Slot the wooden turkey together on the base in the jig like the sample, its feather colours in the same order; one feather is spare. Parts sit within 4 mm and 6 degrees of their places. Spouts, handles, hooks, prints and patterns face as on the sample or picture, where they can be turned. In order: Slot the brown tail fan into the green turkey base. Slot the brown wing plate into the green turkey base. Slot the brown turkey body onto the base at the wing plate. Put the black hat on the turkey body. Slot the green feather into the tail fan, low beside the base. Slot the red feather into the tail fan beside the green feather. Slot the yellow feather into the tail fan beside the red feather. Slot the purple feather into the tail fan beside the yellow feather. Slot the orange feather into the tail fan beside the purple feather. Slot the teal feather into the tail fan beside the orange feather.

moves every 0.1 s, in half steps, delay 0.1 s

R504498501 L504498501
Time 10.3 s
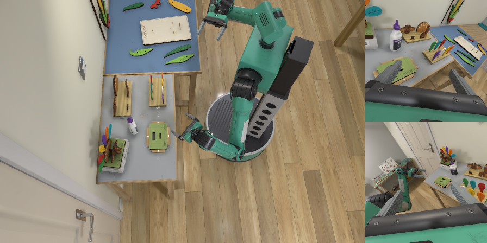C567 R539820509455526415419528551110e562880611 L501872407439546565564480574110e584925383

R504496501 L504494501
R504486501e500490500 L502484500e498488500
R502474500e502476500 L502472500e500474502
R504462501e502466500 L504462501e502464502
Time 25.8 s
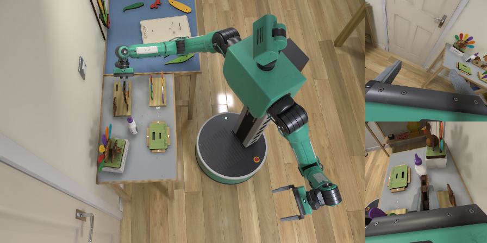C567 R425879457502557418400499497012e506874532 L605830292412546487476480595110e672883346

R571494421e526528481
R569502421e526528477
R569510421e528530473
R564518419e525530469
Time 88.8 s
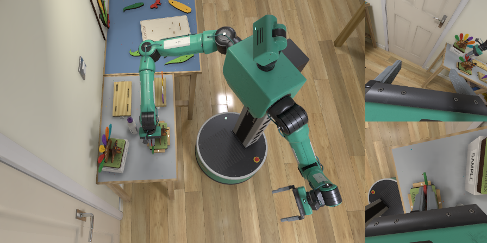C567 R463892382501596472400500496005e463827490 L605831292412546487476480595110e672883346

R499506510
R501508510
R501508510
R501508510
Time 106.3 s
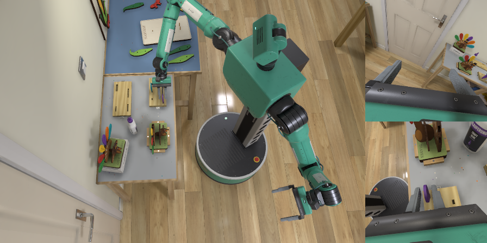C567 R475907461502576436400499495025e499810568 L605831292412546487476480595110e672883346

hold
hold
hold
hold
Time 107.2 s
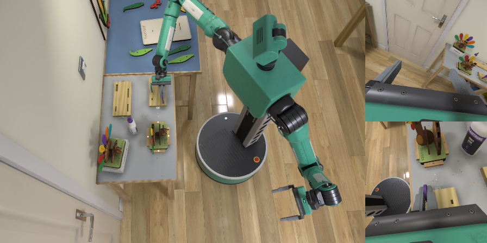C567 R475900461503576435400500495006e501808569 L605831292412546487476480595110e672883346

R493412465492500501500
R487414447490500499500
R479422430488500499500
R474432418486500499500
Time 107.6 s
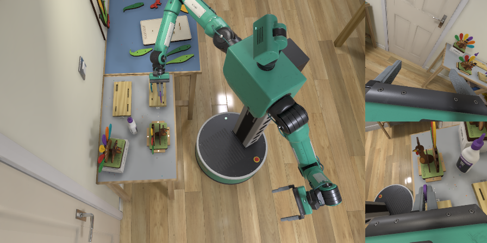C567 R473881451503572430400499496006e502805570 L605831292412546487476480595110e672883346

R471448410486500499500e448526457
R471464406486502499500e440526446
R471484404486502499500
R473504406488500499500
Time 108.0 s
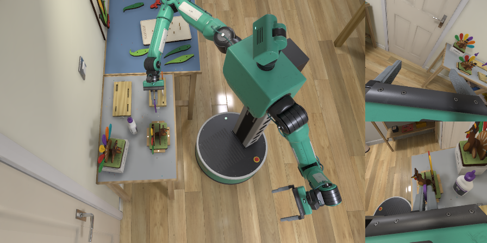C567 R465871428503563422400500496006e488813558 L605831292412546487476480595110e672883346

R480520424492500501500
R489528445494502501500
R495530468
R501526486498500500500
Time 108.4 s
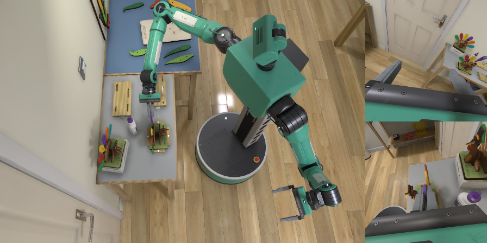C567 R462876415503559420400500496006e481819548 L605831292412546487476480595110e672883346

R502516498
hold
hold
hold
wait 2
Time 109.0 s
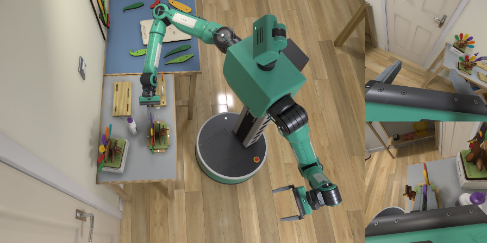C567 R462879414503559419400500496006e480821546 L605831292412546487476480595110e672883346

R502498502
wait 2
R502500502
R502506500500500502500
R502508498
R502508498
R502510498500502500500
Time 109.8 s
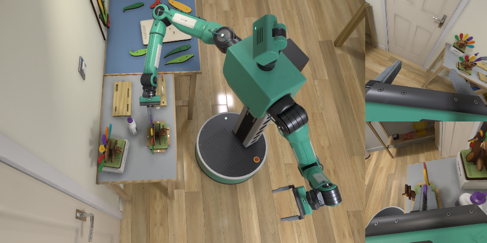C567 R462881414503559419400499496006e480822545 L605831292412546487476480595110e672883346

R502510500
R502508500
R502508500
R502510498
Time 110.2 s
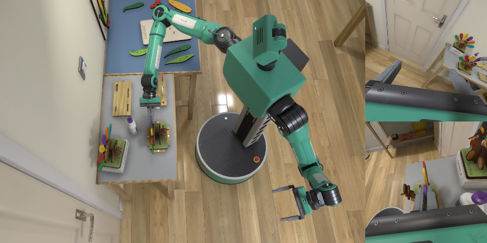C567 R462883414502559419400500497006e479822545 L605831292412546487476480595110e672883346

R502510498
R502510498
R502510498
R502508498
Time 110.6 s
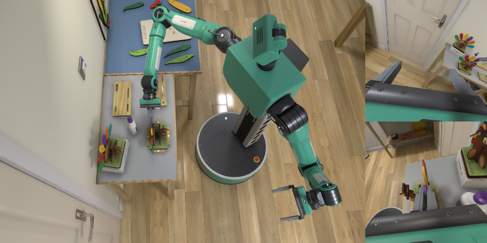C567 R462885413502559419400499497006e479824544 L605831292412546487476480595110e672883346

R502508498
R502510498
R502510498
R502508498
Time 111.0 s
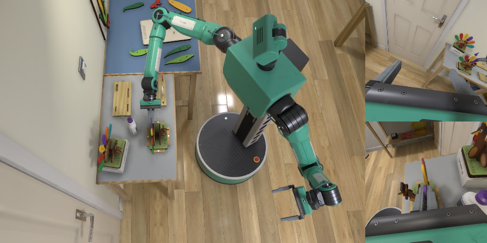C567 R462887412502559419400499497006e479825543 L605831292412546487476480595110e672883346

R502508498
R502514496
R501518494502500500500
R501520494
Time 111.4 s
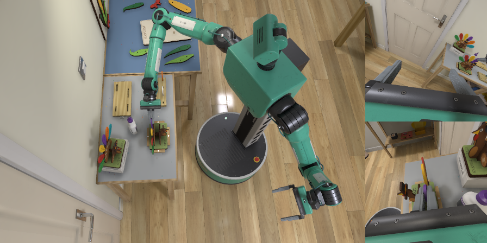C567 R461888412502559419400499497006e479825542 L605831292412546487476480595110e671883346

hold
hold
R502510500
R502500504500500500510
R502496504
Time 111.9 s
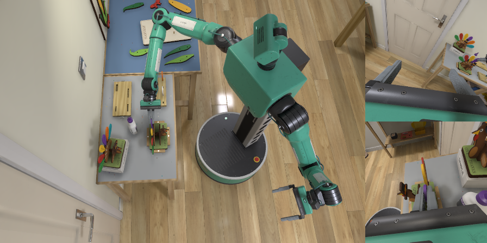C567 R461888412502559419400499497006e479825542 L605831292412546487476480595110e672883346

hold
hold
R503496506
R502486518
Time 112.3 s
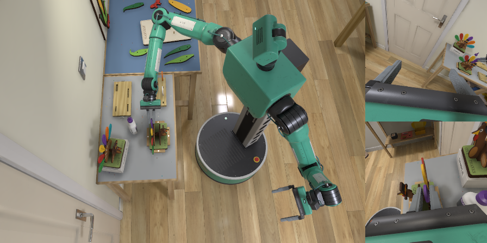C567 R462887412502559419400499497016e479825543 L605831292412546487476480595110e672883346

R502474536
R501466554502500500500
R503462570506500499500
R506468586508500499500
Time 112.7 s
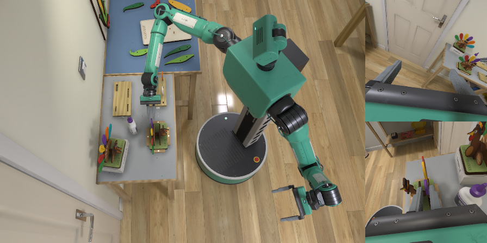C567 R461882422502560420400499497016e485819553 L605831292412546487476480595110e672883346

R509478596510498499509
R512488601512498501500
R512496603514500501500
R514500601516500500500
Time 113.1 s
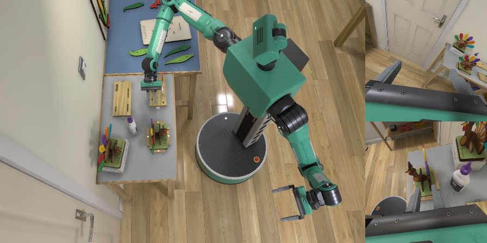C567 R463878443502567426400499497025e497809567 L605831292412546487476480595110e672883346

R516502603516498500500
R516502603516500500500
R516502603518500500500
R518504603518500498500e559464530
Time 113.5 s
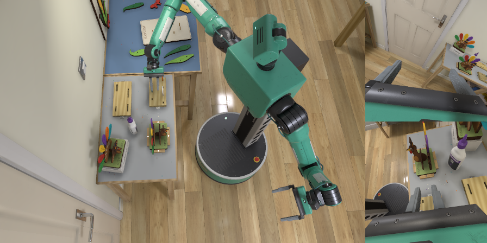C567 R466878463501575433400499497025e508801574 L605831292412546487476480595110e672883346

R516508603516500498500e563468530
R516514603516500500500
R518524601516500500500
R519536593516498500500
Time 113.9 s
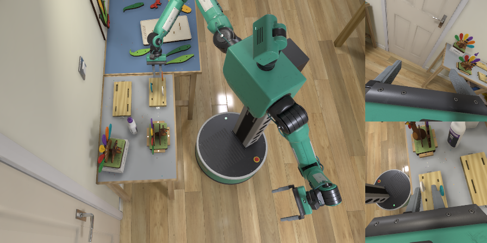C567 R470881489502583445400500497025e524790581 L605831292412546487476480595110e672883346

R516548583514498501500
R512556565510500499500
R512554543508500499500
R508546521506500501500
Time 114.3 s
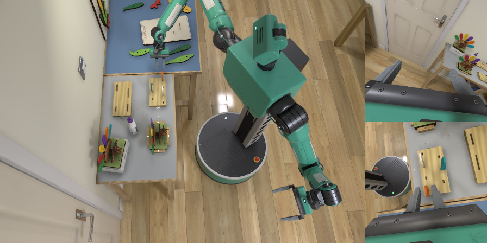C567 R472891504502588452400500496025e526788582 L605831292412546487476480595110e672883346

R505536506504500502500
R504520500
R502504498502500500500
R502498500
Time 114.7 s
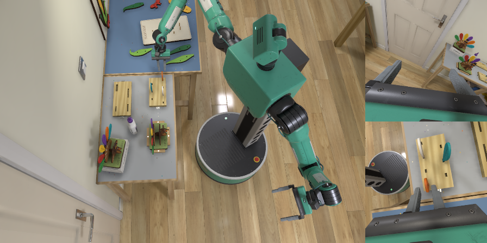C567 R473899507502589455400500496025e523789581 L605831292412546487476480595110e672883346

hold
R502500500
R501514492
R502528484
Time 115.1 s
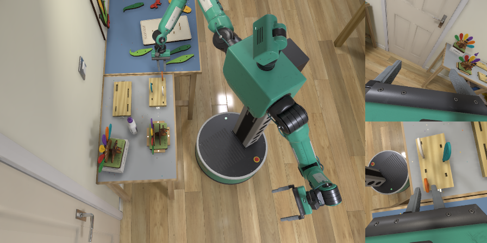C567 R473900507502589455400500496025e523789581 L605831292412546487476480595110e672883346

R502534482500500502500
R500530484
R503516492
hold
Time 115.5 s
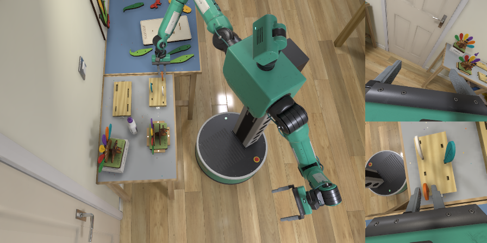C567 R473907503501589455400499496025e517793579 L605831292412546487476480595110e672883346

hold
R502498500500500500476
hold
hold
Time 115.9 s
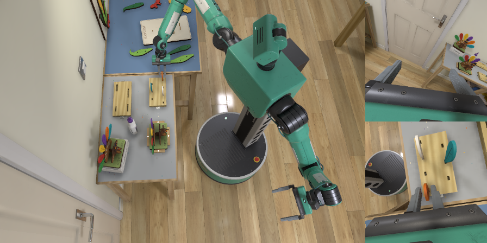C567 R474907503501589455400499496011e517794579 L605831292412546487476480595110e672883346

hold
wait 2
R502476502
R502452498e527484511
R499438486494500501500e531488513
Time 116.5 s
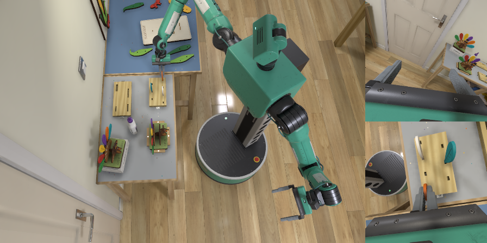C567 R473905503501589455400499496005e518793579 L605831292412546487476480595110e672883346

R493434471488500499500
R487432447482500500500
R478432424476500498500
R473444406470500499500
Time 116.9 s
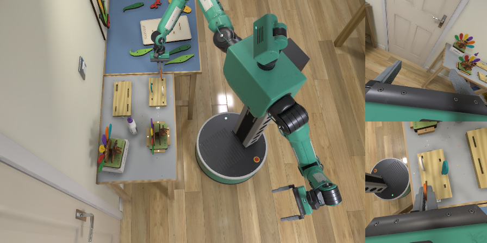C567 R472891496501586448400499496005e523791581 L605831292412546487476480595110e671883347

R472458396468500499500
R475468392468500499500
R479472390468500499500
R481478389466500499500
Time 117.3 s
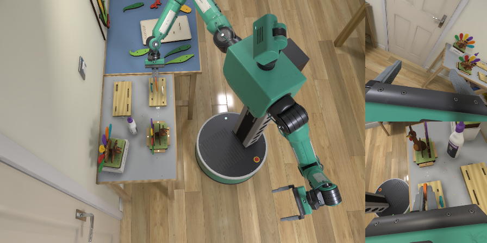C567 R465880471503569428400500496005e511800576 L605831292412546487476480595110e671883346

R485484389466500499500
R489498393470502501500
R492512396472502501500
R495526412476500500500
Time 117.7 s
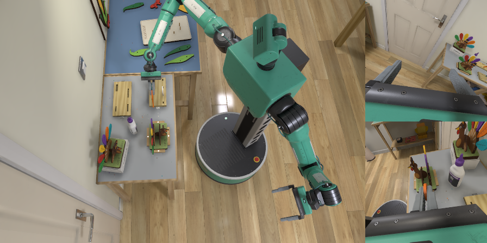C567 R462878449503552415400500496005e500807568 L605831292412546487476480595110e671883346

R499536430482500500500
R503534453490500499500
R504524476496500500500
R503512490
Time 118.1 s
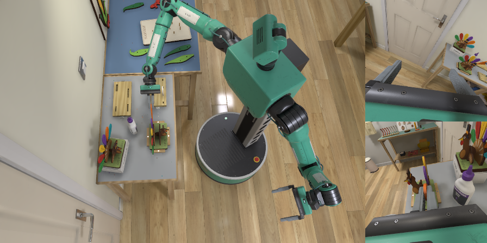C567 R461886432504540408400500496005e490819558 L605831292412546487476480595110e671883347

hold
hold
hold
R502500500
R502506498
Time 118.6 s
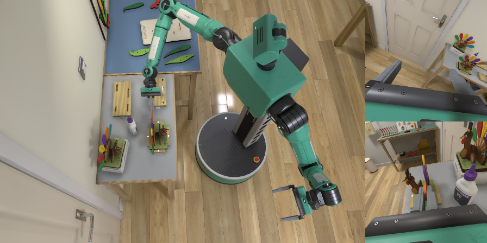C567 R461887431503540408400499496005e489820557 L605831292412546487476480595110e671883347

R502508496502500500500
R502508496
R502506496
R502506496
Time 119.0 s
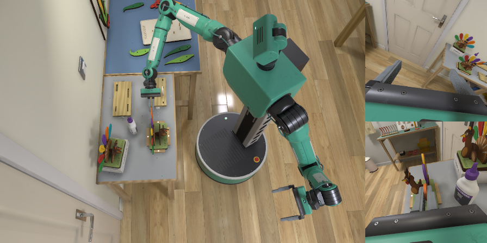C567 R461889430503540409400500496005e488821556 L605831292412546487476480595110e672883347

R501506494
R501508494
R501508494
R503508494
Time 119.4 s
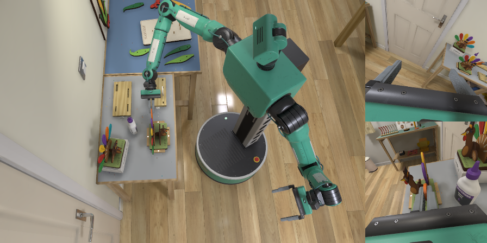C567 R461891429503540409400500496005e488823555 L605831292412546487476480595110e671883347

R503508494
R501508494
R501506494
R503506494
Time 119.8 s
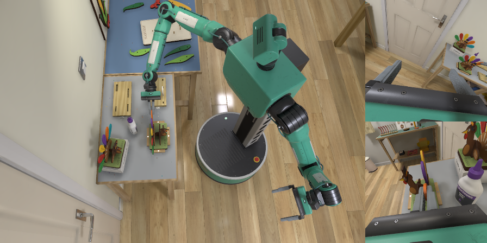C567 R461893427503540409400500496005e487825553 L605831292412546487476480595110e671883347

R503508494
R501508494
R501506492
R503506492
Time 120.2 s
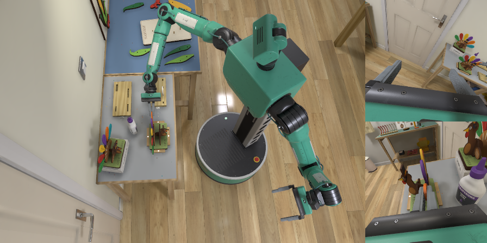C567 R461894426503540409400499496005e486826552 L605831292412546487476480595110e671883347

R503510492502502500500
R503514488
R503516486
hold
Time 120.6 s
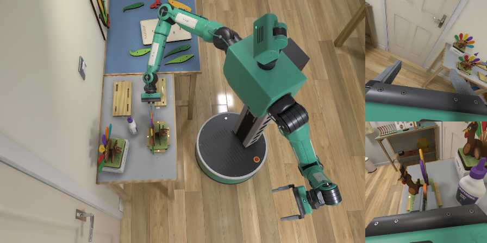C567 R461894426503540408400499497005e486827552 L605830293412546487476480595110e671883347

hold
R504506496
R502500502502500500511
R502498502
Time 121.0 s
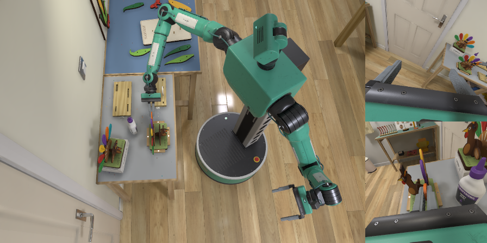C567 R461894426503540408400499497008e486827552 L605831292412546487476480595110e671883347

R502494502
hold
R503496508
R500490524
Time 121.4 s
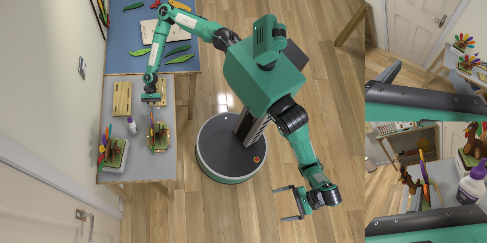C567 R461894426503541409400500497016e486826552 L605831292412546487476480595110e672883346

R500480542502500500500
R499478554510500501500
R501482556520498502500
R501486554530498501500
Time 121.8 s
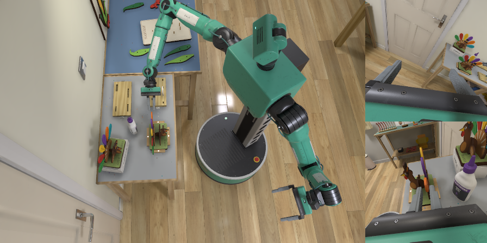C567 R460890437503548412400499496016e490816559 L605831292412546487476480595110e671883347

R499488550534500501509
R497490549536500500500
R497494549538500500500
R497496547538500500500
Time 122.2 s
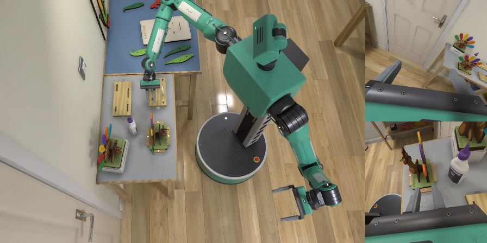C567 R460888448503569428400500496025e492806562 L605831292412546487476480595110e672883347

R497496547538500502500
R497498547538500502500
R495498547536502502500
R495500547536500500500
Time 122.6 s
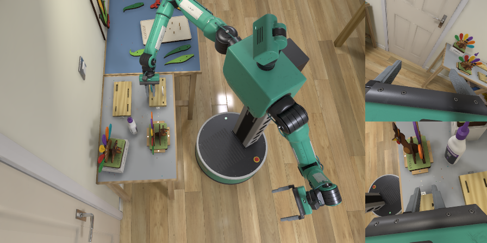C567 R459888457502585447400500496025e493805564 L605831292412546487476480595110e671883347

R497504549536500500500
R497506549536500502500
R499510548536500502500
R499512548538500500500
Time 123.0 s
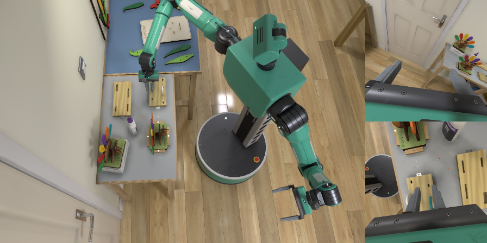C567 R457889469500597476400499496025e492804562 L605831292412546487476480595110e671883347

R497516551538500500500
R497522549536500500500
R501528546534500501500
R502530536526498501500
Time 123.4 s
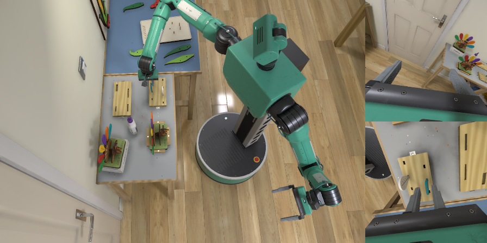C567 R457895479500600504400500497025e487804558 L605831292412546487476480595110e671883347

R502528522516500500500
R501516510508500501500
R502504504
hold
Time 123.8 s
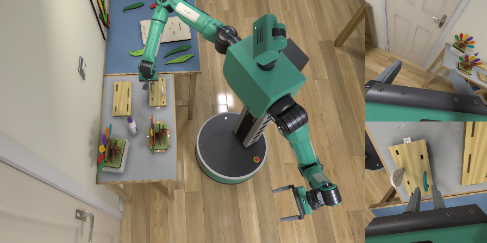C567 R456899482499599512400500496025e485805556 L605831292412546487476480595110e672883347

R502498500500500500500
R502500500
R502514502
R504530504e491502491
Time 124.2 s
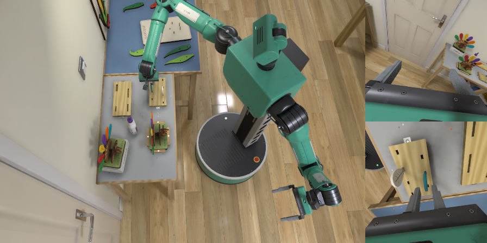C567 R457899482499599512400500496025e485805555 L605831292412546487476480595110e671883347

R504536504e489502487
R502532504
R500520504
hold
